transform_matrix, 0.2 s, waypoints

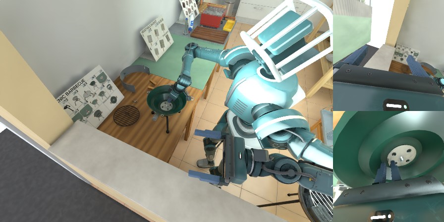R 418 -206 169, 35 -19 -92, 50 86 1, 14. L 394 320 530, 95 -30 -7, -30 -95 1, 110. Base. Camera 488 498 941, -4 -62 -78, -100 7 0
right matrix: -0.792 0.503 0.347 0.418 0.464 0.864 -0.192 -0.206 -0.396 0.009 -0.918 0.169; gripper: 0.014
left matrix: 0.071 -0.298 0.952 0.394 -0.012 -0.955 -0.298 0.320 0.997 0.010 -0.071 0.530; gripper: 0.110
base: 0.000 0.000 0.000

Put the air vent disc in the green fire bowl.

right matrix: -0.736 0.583 0.344 0.427 0.556 0.810 -0.186 -0.213 -0.387 0.054 -0.920 0.194; gripper: 0.017
left matrix: 0.070 -0.298 0.952 0.394 -0.012 -0.955 -0.298 0.320 0.997 0.009 -0.071 0.530
